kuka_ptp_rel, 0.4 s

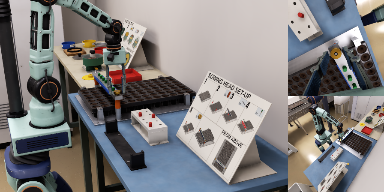R joints -13 1 8 124 -1 54 123, 360 120 1031, 1 0 -100, -98 21 -2, 44. Torso joints 349. Base. Camera -147 -1669 1656, 31 89 -34, 94 -35 -4

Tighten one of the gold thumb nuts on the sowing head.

PTP_REL {A1 0.47, A2 -0.10, A3 0.27, A4 0.08, A5 0.38, A6 -0.11, A7 -30.05}
